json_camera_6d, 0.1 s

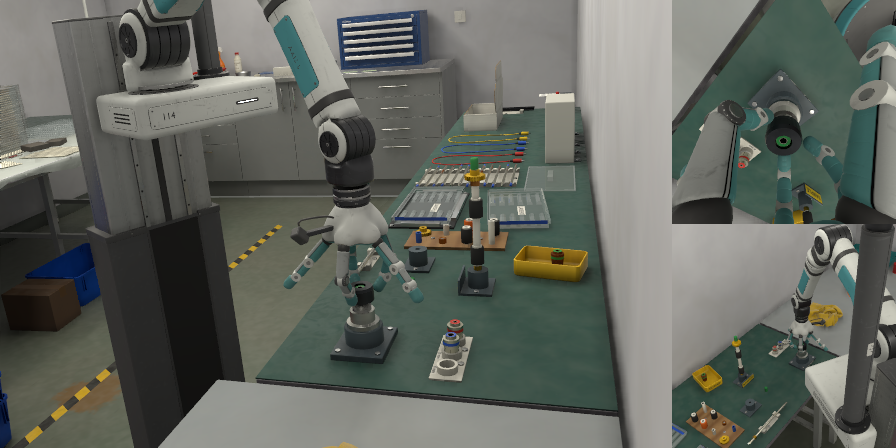R 40 107 1115, 9 95 31, 43 -32 85, 51, tips 0 -34 146, 113 -37 129, 20 27 146, -19 27 147, -112 -37 129. Base. Camera 553, -9 -95 -31
{"arm": {"position": [0.040, 0.107, 1.115], "rotation": [-0.899, -0.052, 0.436, 0.429, -0.319, 0.845], "gripper": 0.051, "thumb": [0.000, -0.034, 0.146], "index": [0.113, -0.037, 0.129], "middle": [0.020, 0.027, 0.146], "ring": [-0.019, 0.027, 0.147], "little": [-0.112, -0.037, 0.129]}, "base": [0.000, 0.000, 0.000]}

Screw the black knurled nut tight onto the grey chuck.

{"arm": {"position": [0.041, 0.107, 1.114], "rotation": [-0.996, 0.090, 0.020, -0.009, -0.309, 0.951], "gripper": 0.049, "thumb": [0.000, -0.033, 0.146], "index": [0.113, -0.037, 0.129], "middle": [0.019, 0.026, 0.147], "ring": [-0.018, 0.026, 0.147], "little": [-0.113, -0.037, 0.130]}, "base": [0.000, 0.000, 0.000]}
